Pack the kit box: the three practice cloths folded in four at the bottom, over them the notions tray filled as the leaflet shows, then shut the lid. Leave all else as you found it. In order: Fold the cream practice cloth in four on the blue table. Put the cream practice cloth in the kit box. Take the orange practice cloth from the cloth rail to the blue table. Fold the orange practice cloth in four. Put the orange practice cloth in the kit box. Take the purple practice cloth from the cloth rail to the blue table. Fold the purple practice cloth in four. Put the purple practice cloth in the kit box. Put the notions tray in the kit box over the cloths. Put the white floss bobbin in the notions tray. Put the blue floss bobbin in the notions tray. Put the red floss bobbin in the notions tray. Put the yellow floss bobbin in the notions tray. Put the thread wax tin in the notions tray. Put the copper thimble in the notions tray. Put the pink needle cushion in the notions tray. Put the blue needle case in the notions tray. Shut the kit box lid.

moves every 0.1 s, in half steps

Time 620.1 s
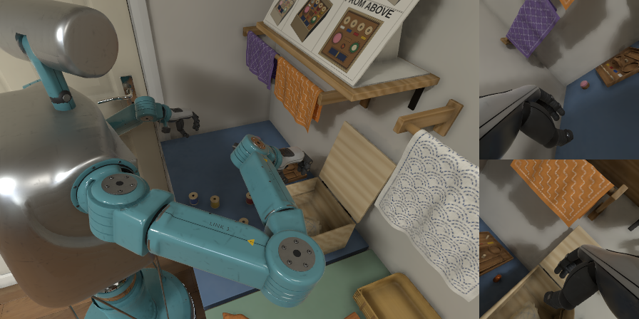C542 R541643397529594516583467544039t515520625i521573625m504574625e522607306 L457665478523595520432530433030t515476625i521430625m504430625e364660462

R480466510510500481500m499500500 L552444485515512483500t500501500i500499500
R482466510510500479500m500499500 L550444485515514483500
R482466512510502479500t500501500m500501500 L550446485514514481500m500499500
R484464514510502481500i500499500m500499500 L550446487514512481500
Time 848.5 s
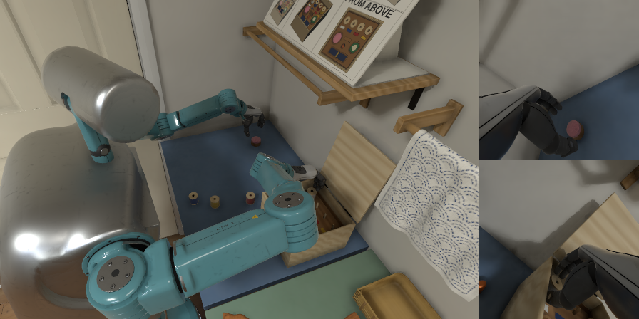C542 R560672409536593506590464525036t515522624i521572625m504573625e527609331 L519674494510599510429514431061t515491624i521415625m504415625e428655470

R498472498t500498500i500502500m500501500e499476496
R496464499
R496470499
R498484498
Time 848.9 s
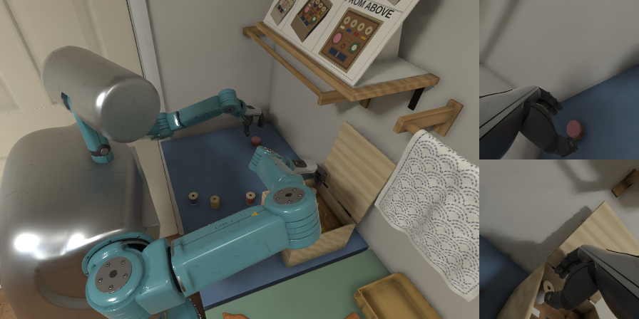C542 R559666409536593506590463525039t515520624i521574625m504573625e527605330 L519674494510599510429514431061t515491624i521415625m504415625e428655470

hold
hold
hold
R489490496500494502500m500501500
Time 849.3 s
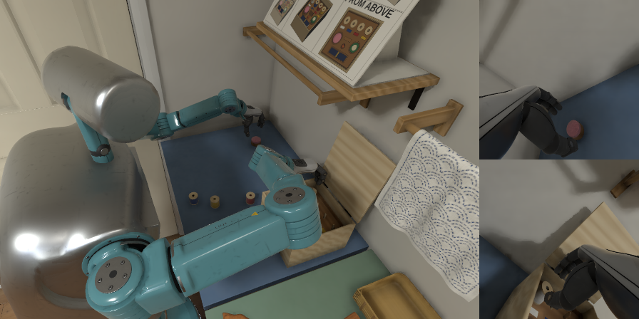C542 R559665408536593506590464525039t515520624i521574625m504574625e527605330 L519674494510599510429514431061t515491624i521415625m504415625e428655470

R476478491501486504500t501498500i500502500m500502500
R462466486501478504500
R453464483501472506500t500498500i500502500m500502500
R450472486501470506500e507470456
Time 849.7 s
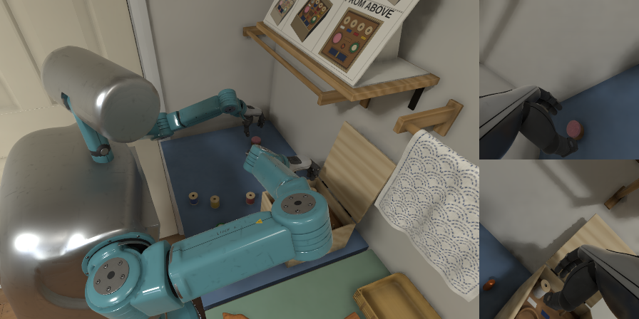C542 R551659406531594513585466540043t515518624i521576625m504576625e529600322 L519674494510599510429514431061t515491624i521415625m504415625e428655470

R448486489501470506500t500498500i500501500m500502500
R449494492499470504500m500501500
R450500496498470502500i500501500m500501500
R449502499498470502500
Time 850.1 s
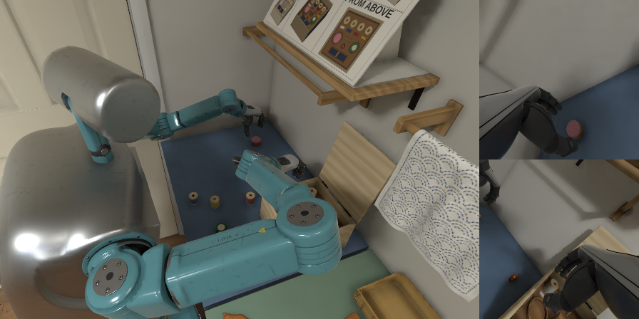C542 R540658405526595519575468558046t515517624i521577625m504577625e530597315 L519674494510599510429514431061t515491624i521415625m504415625e428655470

R449502501498468502500t500499500i500501500m500501500e501494484
R449502503498468502500i500501500e501492484
R447504503498470502500t500498500i500501500m500501500e501498487
R448506505498470502500t500499500i500501500e502498489
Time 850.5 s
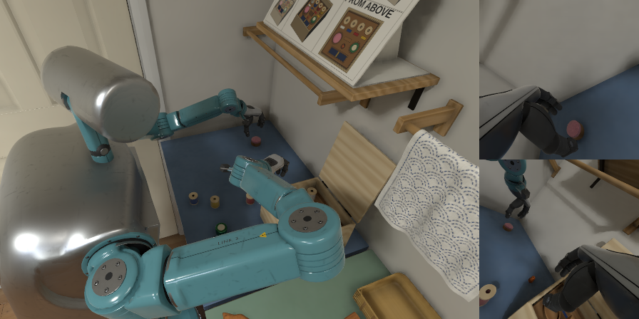C542 R528658405520595523561470574048t515515624i521578625m504578625e530596312 L519674494510599510429514431061t515491624i521415625m504415625e428655470

R448506507498470502500t500499500i500501500m500501500
R446504505498470502500t500499500i500501500
R444504506500470502500
R442506506500468500500
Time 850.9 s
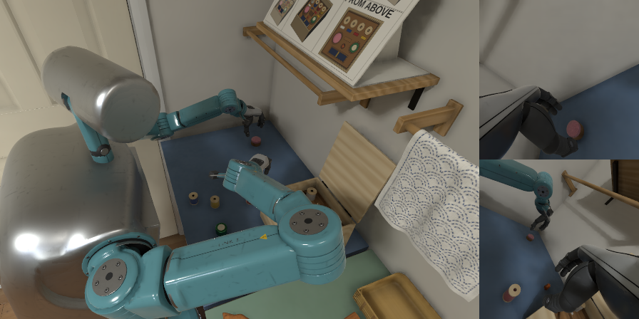C542 R517659407513596526543471585049t515515624i521579625m504579625e530596311 L519674494510599510429514431061t515491624i521415625m504415625e428655470

R440510509498468500500i500501500m500501500e498500511
R439510513498468500500e497496515
R438512515500470502500e498502519
R435514514500470502500
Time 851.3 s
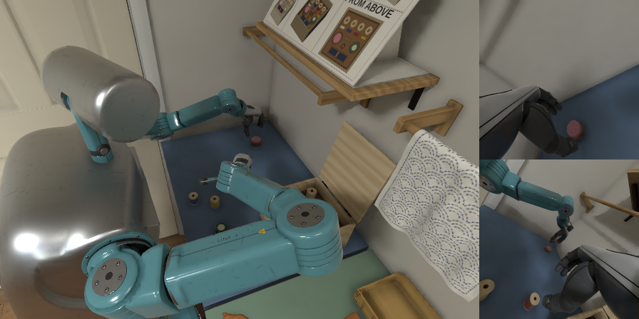C542 R503662410507596528523471593050t515514624i521580625m504580625e530596314 L519674494510599510429514431061t515491624i521415625m504415625e428655470

R435518514498470500500t500499500 L500502500
R434516518500468500500
R434518518500468500500
R436522518500470502500
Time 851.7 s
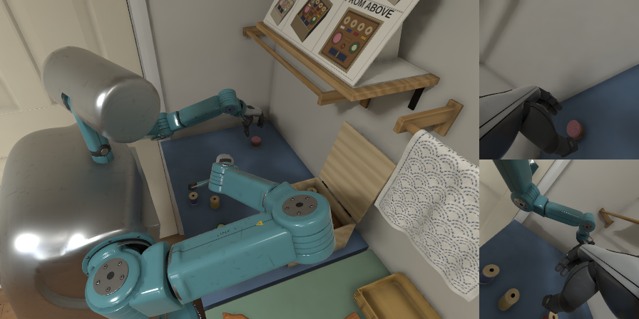C542 R489665413501596528501472596051t515514624i521580625m504580625e529599320 L519674494510599510429514431061t515491624i521415625m504415625e428656470

R436524516498470502500
R437526513498470500500e488506539
R439526513500470500500e486506540
R441530511500470500500e486516540
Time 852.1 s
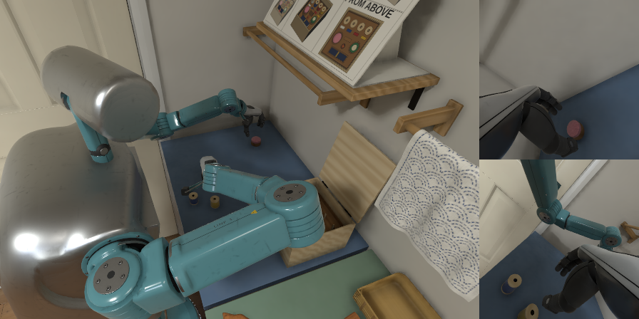C542 R476671416495596527480472594051t515514624i521580625m504580625e527601329 L519674494510599510429514431061t515491624i521415625m504415625e428655470

R442534506500472500500e488524537
R444540506500476500500
R446548503500480502500
R460558502500484502500
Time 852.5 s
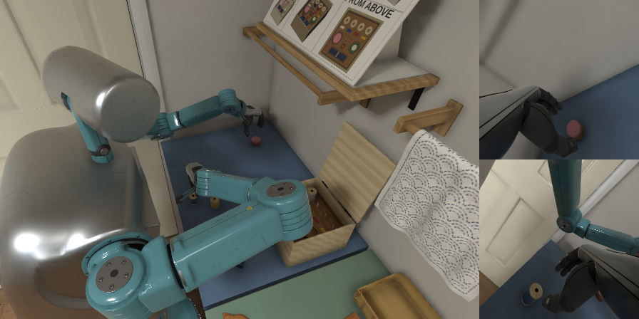C542 R464680417490596525465473589051t515514624i521580625m504580625e524608336 L519674494510599510429514431061t515491624i521415625m504415625e428655470

R476564501500486500500t500501500
R490554500
R498540500
R500528500t500505500i500497500m500498500
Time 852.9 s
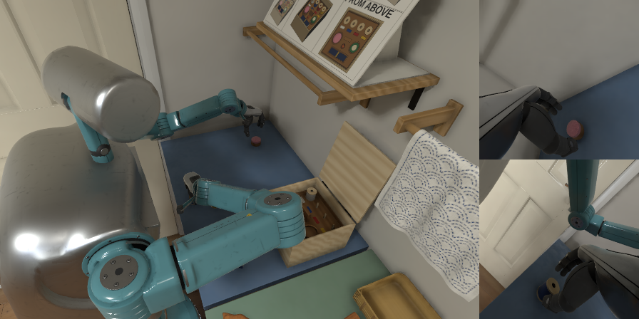C542 R462691417489596525460473588050t515514624i521580625m504580625e524618338 L519674494510599510429514431061t515491624i521415625m504415625e428655470

R500520500t500502500i500498500
R500516500t500504500i500497500
R500514500t500499500i500499500
R502512500t500499500m500499500
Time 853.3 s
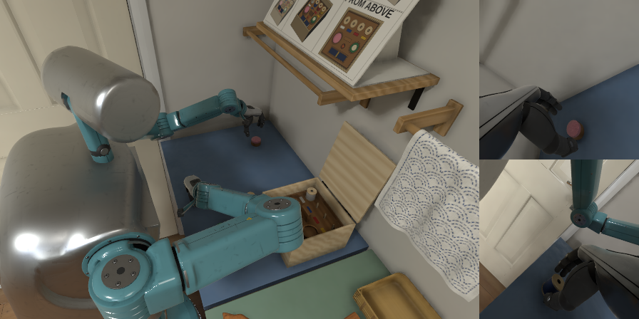C542 R462694417489596525461473588045t515517624i521577625m504578625e523622338 L519674494510599510429514431061t515491624i521415625m504415625e428655470

R502508500
R500504500
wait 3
Rt500501500i500499500
Rt501506500i500496500m500498500
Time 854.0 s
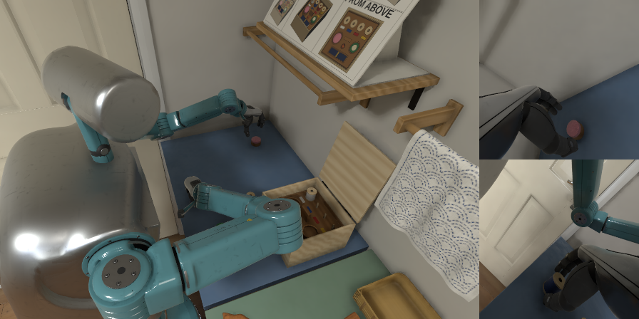C542 R462695417489596525461473588045t515517624i521576625m504577625e523623338 L519674494510599510429514431061t515491624i521415625m504415625e428655470

Rt500502500i500498500
Rt500503500i500497500
Rt500508499i500494499m500496499
Rt500503500i500497500m500495500
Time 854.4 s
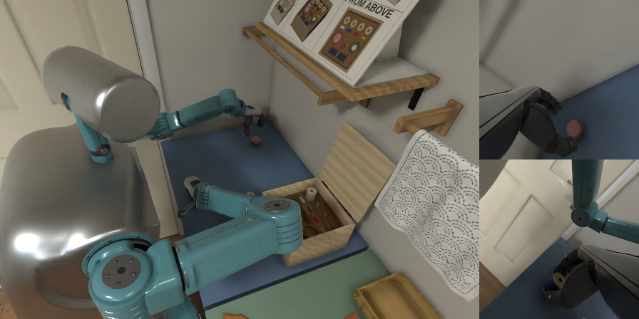C542 R462695417489596525461473588033t515523624i521571625m504573625e523623338 L519674494510599510429514431061t515491624i521415625m504415625e428655470

Rt500503500i500497500m500498500
Rt500499500i500501500m500499500
Ri500499500m500499500
Rt500503500i500497500m500498500
Rt500501500i500499500
Rt500501500i500499500
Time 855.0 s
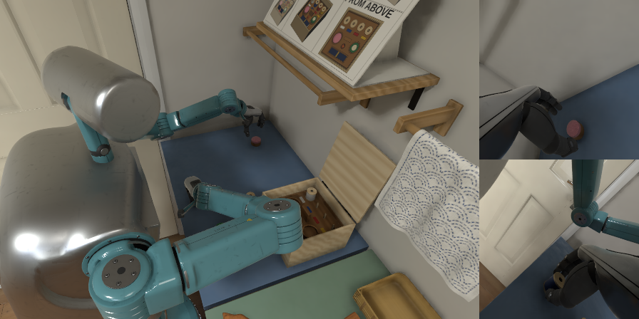C542 R462695417489596525461473588030t515525624i521569625m504570625e523623338 L519674494510599510429514431061t515491624i521415625m504415625e428655470

Rt500506499i500496499m500498500
Rt501510498i500493498m500497499
Rt500507498i500495499
Rt500507498i500495499m500497499
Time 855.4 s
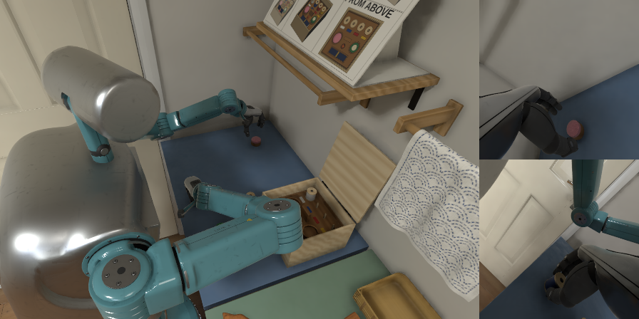C542 R462695417489596525461473588026t515527624i521567625m504569625e523623338 L519674494510599510429514431061t515491624i521415625m504415625e428655470

Rt500508498i499494499m500497499
hold
Rt501509499
Rt501510498m500496499
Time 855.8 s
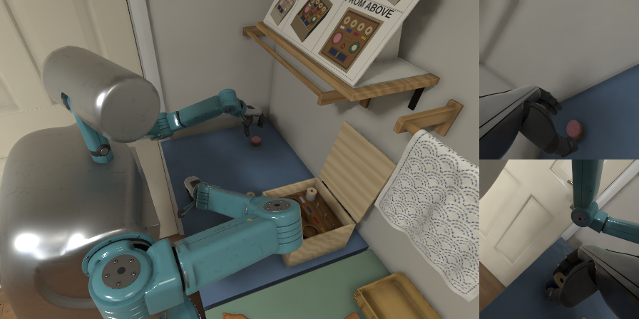C542 R462695417489596525461473588025t515527624i521566625m504569624e523623338 L519674494510599510429514431061t515491624i521415625m504415625e428655470

Ri500493499
Rt501511497
Rt501512497i500492498m500495499
hold
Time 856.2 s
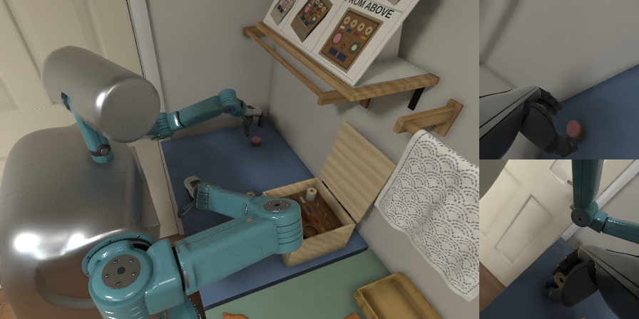C542 R462695417489596525461473588025t515527624i521566625m504568625e523623338 L519674494510599510429514431061t515491624i521415625m504415625e428655470

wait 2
Rt501513497i500492498
hold
Rt502514497i499491498
hold
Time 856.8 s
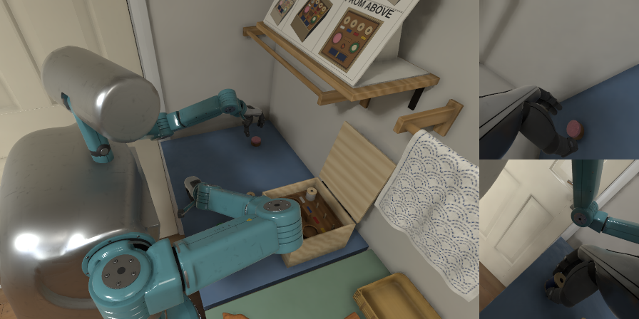C542 R462695417489596525461473588024t515528624i521566625m504568625e523623338 L519674494510599510429514431061t515491624i521415625m504415625e428655470

Rt502514496i499491497m501495499
R500492500t501514496
R500478500
R500458500
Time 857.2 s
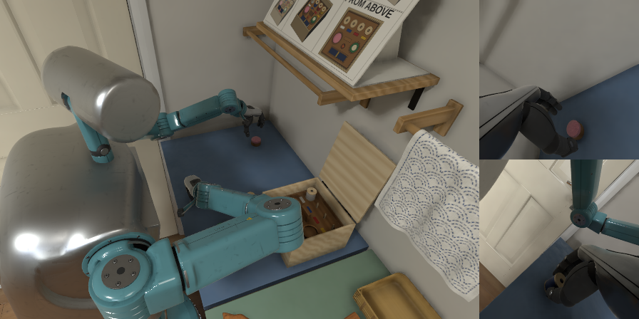C542 R462693417489596525461473588024t515528624i521566625m504568625e523621338 L519674494510599510429514431061t515491624i521415625m504415625e428655470

R500440500e501436504
R504434499500504500500
R512438497498514500500
R525444495498522500500
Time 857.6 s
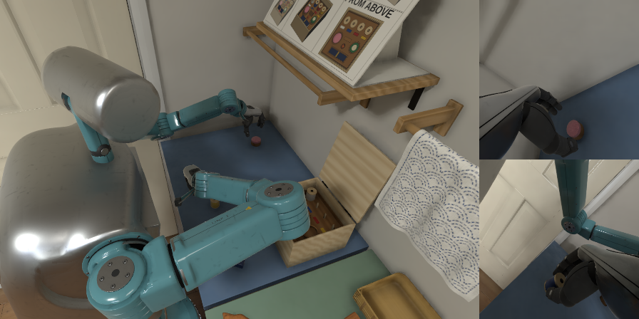C542 R463680417490596525465473590024t515528624i521566625m504568625e524609337 L519674494510599510429514431061t515491624i521415625m504415625e428655470

R537450492498526500500
R549456492500526500500
R555460488500526500500
R559464487498526500500e509464463
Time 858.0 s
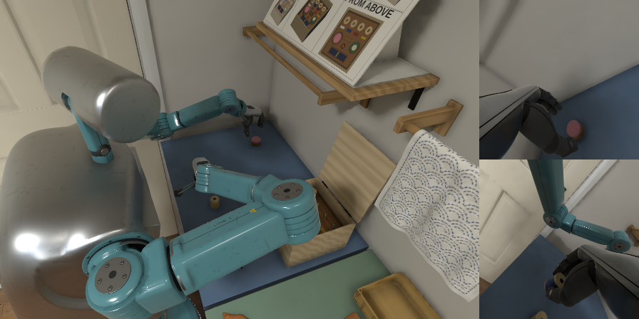C542 R473670415495596526482473595024t515528624i521565625m504568625e526602330 L519674494510599510429514431061t515491624i521415625m504415625e428656470

R559470487498526500500e505464466
R556476486498526500500e507476466
R552478485500528500500e506486470
R548482486500528500500e507496474
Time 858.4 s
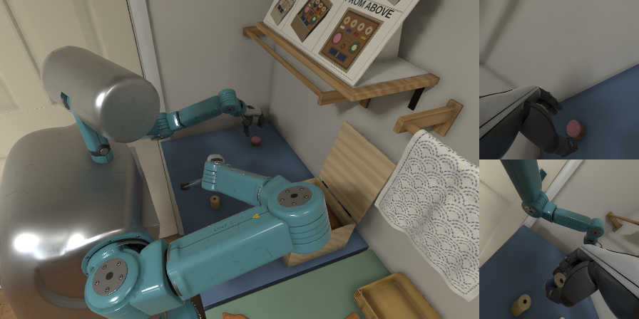C542 R485665412499597526501474597024t515528624i521565625m504568625e528597323 L519674494510599510429514431061t515491624i521415625m504415625e428655470

R546482486502528498500e505494476
R546484486502528498500
R544484485502528500500
R544488485500528500500
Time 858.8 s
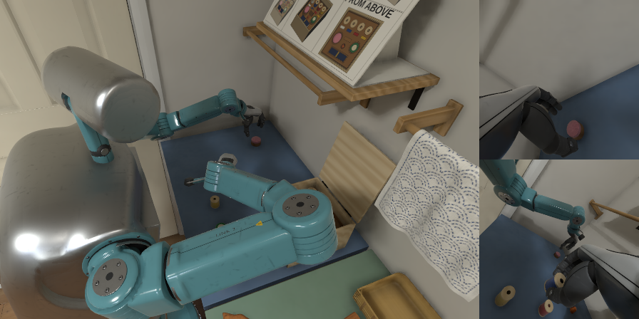C542 R495661409505596527521473594024t515528624i521565625m504568625e529596318 L519674494510599510429514431061t515491624i521415625m504415625e428655470

R546488484500528500500
R544488485502528498500
R544490485502528498500
R544492485500528500500e500492490
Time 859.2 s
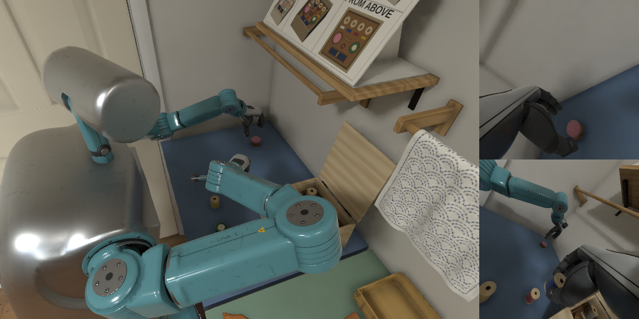C542 R504659406511596526539472588024t515528624i521565625m504568625e530596314 L519674494510599510429514431061t515491624i521415625m504415625e428656470

R546494486500530500500e499492494
R546496486502530498500e501494494
R547498488502528498500
R547500488502528498500
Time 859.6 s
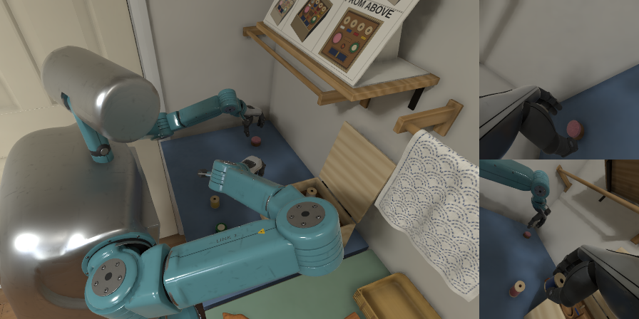C542 R514658402517596524556471577024t515528624i521565625m504568625e530595313 L519674494510599510429514431061t515491624i521415625m504415625e428655470

R546500486502528498500
R548500486502528498500
R548500486502528498500
R548500488502528498500
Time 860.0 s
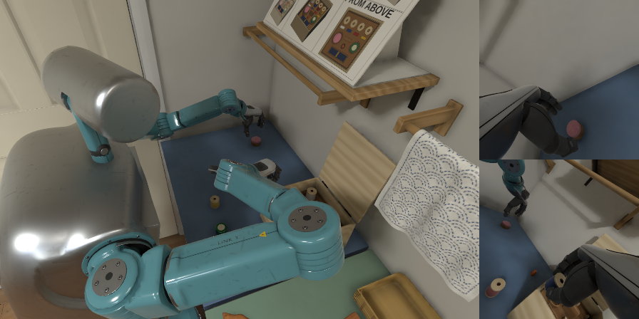C542 R525658399522595521571469564024t515528624i521565625m504568625e530596312 L519674494510599510429514431061t515491624i521415625m504415625e428655470

R548500488502528498500e499498504
R549500490502528498500e498498509
R551500491502528498500e498504511
R552502495502528498500e499504513
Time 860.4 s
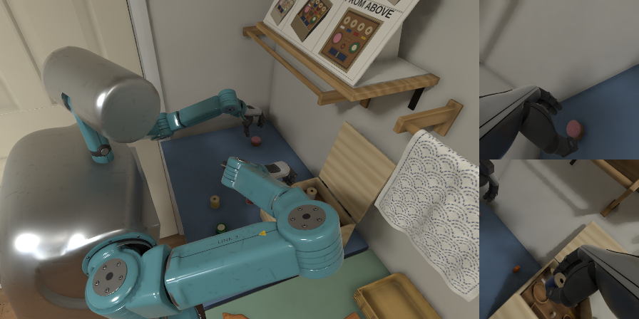C542 R535658397528595517582468548024t515528624i521565625m504568625e530597313 L519674494510599510429514431061t515491624i521415625m504415625e428655470

R555502499502528498500
R559502500499526496500
R566506502500524498500
R566514504502522498500
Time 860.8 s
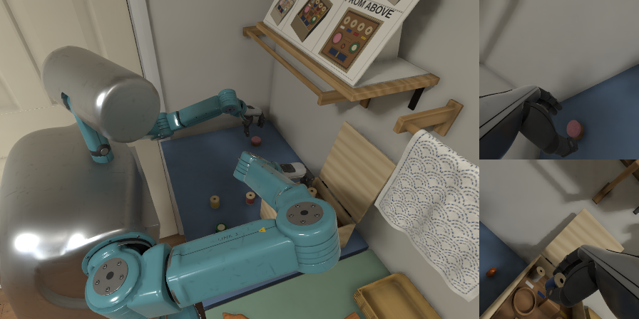C542 R548658397532594511589466531024t515528624i521565625m504568625e530598316 L519674494510599510429514431061t515491624i521415625m504415625e428655470

R567520506502520498500e500518518
R561528507501516496500e499522523
R553540509500510498500e500528518
R541542508e501528512
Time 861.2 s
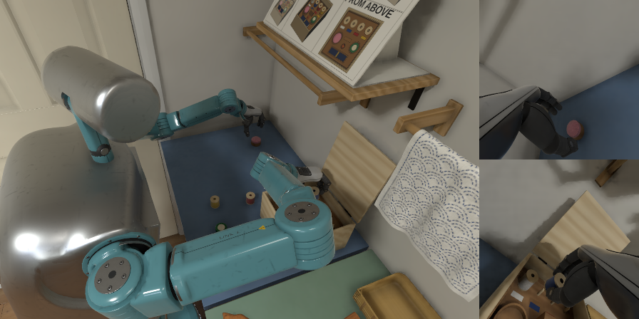C542 R561664398534594508591465520024t515528624i521565625m504568625e530603320 L519674494510599510429514431061t515491624i521415625m504415625e428655470

R528536506e502524508
R513524505e501516504
R504512501e500508502
hold
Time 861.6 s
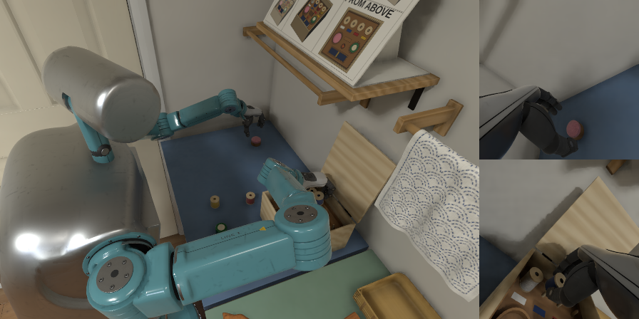C542 R565670399534594508592465520024t515528624i521565625m504568625e530607321 L519674494510599510429514431061t515491624i521415625m504415625e428655470

hold
hold
hold
R500502500
R500506498
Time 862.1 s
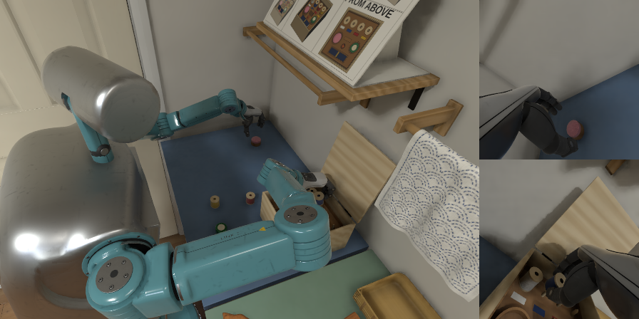C542 R565670399534594508591465520024t515528624i521565625m504568625e530607321 L519674494510599510429514431061t515491624i521415625m504415625e428655470

R500510498
R500510498
R500510500
R500510500
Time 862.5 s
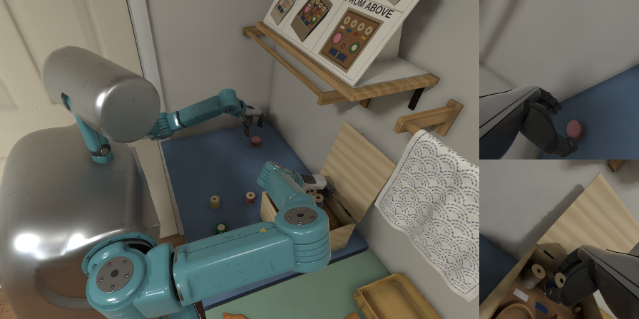C542 R565672398534594508591465520024t515528624i521565625m504568625e530608321 L519674494510599510429514431061t515491624i521415625m504415625e428655470

R500510500
R500510500
hold
hold
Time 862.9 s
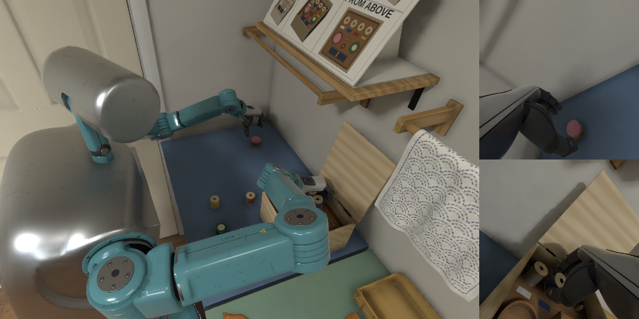C542 R565674398534594508591465520024t515527624i521566625m504568625e530610322 L519674494510599510429514431061t515491624i521415625m504415625e428655470

hold
Rt500508498i500496499m500497499
Rt500501500i500499500m500499500
Rt500499500i500501500m500501500
Rt500499500i500502500m500502500
Rt500498500i500502500m500503500
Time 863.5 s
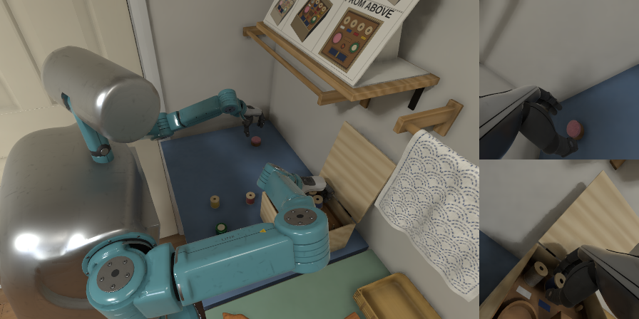C542 R565674398534594508591465520028t515525624i521568625m504570625e530610322 L519674494510599510429514431061t515491624i521415625m504415625e428655470

hold
Rm500501500
Ri500501500m500499500
Rt500498500i500503500m500501500
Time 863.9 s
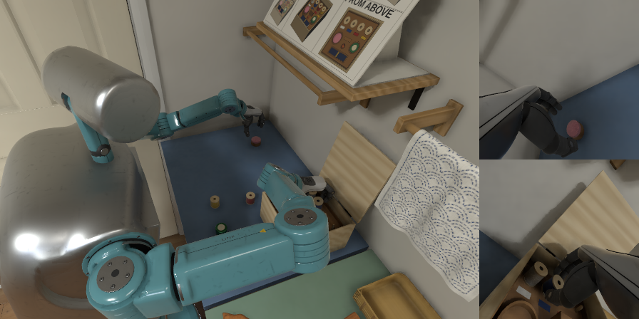C542 R565674398534594508591465520031t515524624i521569625m504571625e530610322 L519674494510599510429514431061t515491624i521415625m504415625e428655470

Rm500501500
R498500498i500502500
hold
hold
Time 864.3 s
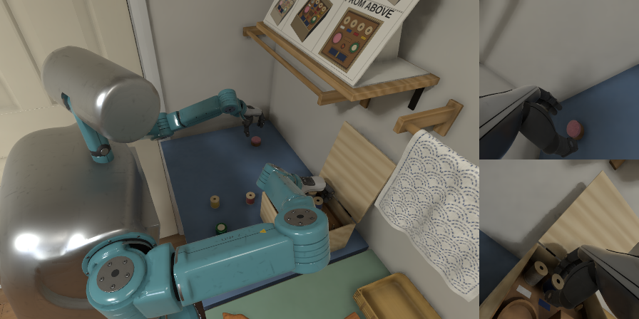C542 R565674398534594508591465520034t515522624i521571625m504572625e530610322 L519674494510599510429514431061t515491624i521415625m504415625e428655470

R500498500
R500496500
R498492500
R498486500t500499500i500501500
